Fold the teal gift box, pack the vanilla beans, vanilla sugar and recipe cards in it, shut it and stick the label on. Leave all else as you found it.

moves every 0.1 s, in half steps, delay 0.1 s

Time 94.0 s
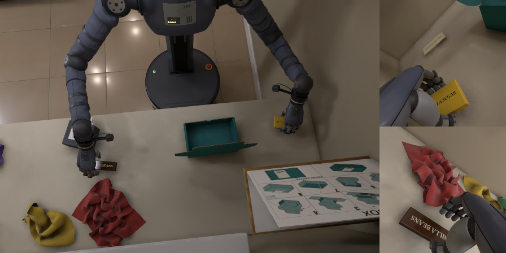C576 R406806285500600496492496400053t515513624i521581625m504581625r488581622l473583609e386770388 L608805332499600496518504598051t515488624i521422626m504422625r487422621l473426609e601787429

L416468488500540500500e499496469
L416470488500540500500e494496465
L416470488501538501500e493494461
L414472487501538501500
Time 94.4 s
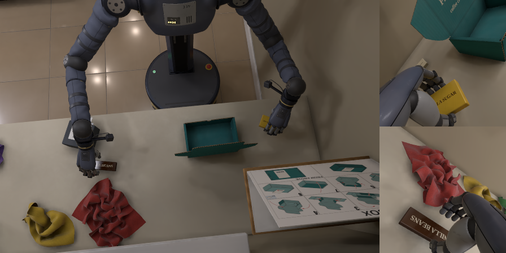C576 R406806285500600496492496400053t515513624i521581625m504581625r488581622l473583609e386770388 L590799330499600497545503589051t515488624i521422626m504422625r487422621l473426609e601786422

L412474487499538501500
L410476486499538501500
L410478486500538500500
L409480484500538500500
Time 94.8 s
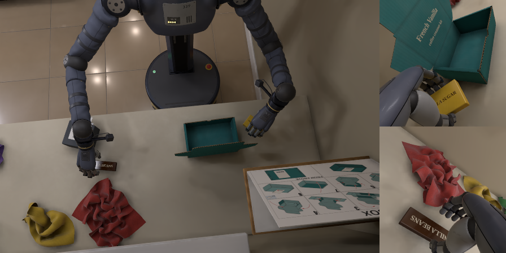C576 R406806285500600496492496400053t515513624i521581625m504581625r488581622l473583609e386770388 L571794327498600498569503573051t515488624i521422626m504422625r487422621l473426609e598784412

L407484483500538503500
L404486480500538503500e459496438
L404490480500538500500e453494438
L401494477500538500500
